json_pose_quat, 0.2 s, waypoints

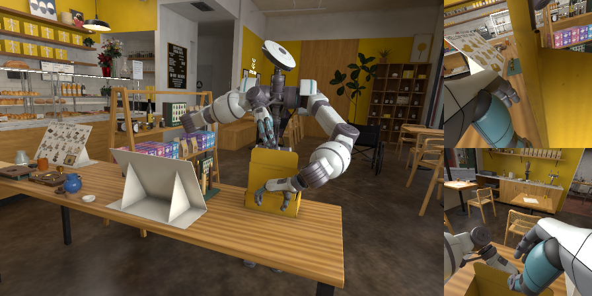R 740 16 331, 14 41 -90, 99 -13 9, 34, tips 21 31 153, 29 85 154, 6 85 154. L 785 40 64, -33 -16 -93, 3 98 -18, 80, tips 21 -7 153, 30 -108 154, 5 -108 154. Base. Camera 1881 58 530, -95 -22 -21, -23 97 4
{"right": {"position": [0.740, 0.016, 0.331], "rotation": [0.109, -0.727, -0.650, -0.193], "gripper": 0.034, "thumb": [0.021, 0.031, 0.153], "index": [0.029, 0.085, 0.154], "middle": [0.006, 0.085, 0.154]}, "left": {"position": [0.785, 0.040, 0.064], "rotation": [0.166, -0.030, -0.982, 0.087], "gripper": 0.080, "thumb": [0.021, -0.007, 0.153], "index": [0.030, -0.108, 0.154], "middle": [0.005, -0.108, 0.154]}, "base": [0.000, 0.000, 0.000]}

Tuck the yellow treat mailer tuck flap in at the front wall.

{"right": {"position": [0.732, 0.020, 0.293], "rotation": [0.093, -0.734, -0.641, -0.205], "gripper": 0.032, "thumb": [0.021, 0.033, 0.153], "index": [0.030, 0.085, 0.154], "middle": [0.006, 0.084, 0.154]}, "left": {"position": [0.772, 0.044, 0.061], "rotation": [0.167, -0.043, -0.981, 0.085]}}
